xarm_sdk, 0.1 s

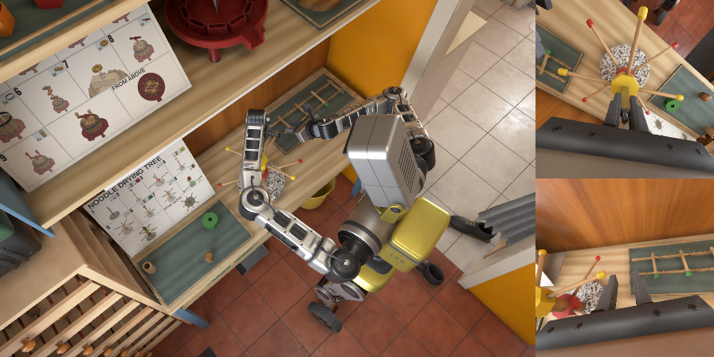R 514 -177 215, 76 -3 -65, -4 -100 0, 26. L 522 13 266, -1 1 -100, -20 98 1, 14. Base. Camera 41 527 1471, 29 -33 -90, -78 -62 -2
right.set_servo_cartesian([514.4, -177.2, 215.3, -179.9, -49.7, -2.2])
right.set_gripper_position(198)
left.set_servo_cartesian([522.1, 13.1, 265.6, 179.5, -0.5, -168.5])
left.set_gripper_position(108)
base.move(0.0, 0.0, 0.0)

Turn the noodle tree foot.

right.set_servo_cartesian([533.6, -223.3, 181.2, -179.4, -50.1, -6.5])
left.set_servo_cartesian([520.4, 12.0, 282.6, 179.7, 0.2, -175.5])
left.set_gripper_position(0)
base.move(0.0, 0.1, 0.0)
